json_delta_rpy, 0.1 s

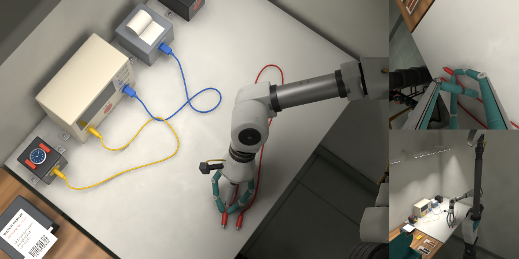R 349 -192 854, -16 48 -87, 28 -82 -50, 33, tips 0 54 154, 7 2 201, -8 3 200. Base. Camera 289 23 2263, 16 -23 -96, -82 -57 0

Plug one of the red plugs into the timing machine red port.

{"arm": {"position": {"x": 0.0, "y": 0.0, "z": 2.0}, "grip": 0.11}}
